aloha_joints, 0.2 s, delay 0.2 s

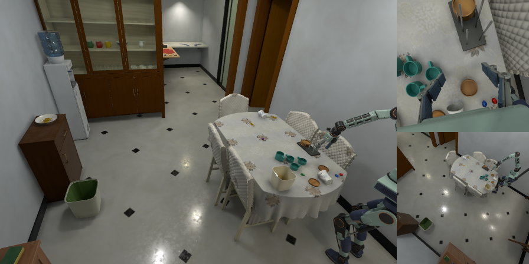R joints 19 40 44 104 -50 44 64, 564 104 929, 22 -5 -98, -22 -98 0, 105. Torso joints 366. Base. Camera -237 1845 2031, 73 -41 -55, -45 -89 6
[0.332, 0.693, 0.764, 1.816, -0.868, 0.765, 1.118, 0.76, 0.366, 0.000, 0.000, 0.000]

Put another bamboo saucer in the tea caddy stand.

[0.223, 0.596, 0.698, 2.105, -0.978, 0.593, 1.423, 0.78, 0.366, 0.000, 0.000, 0.000]
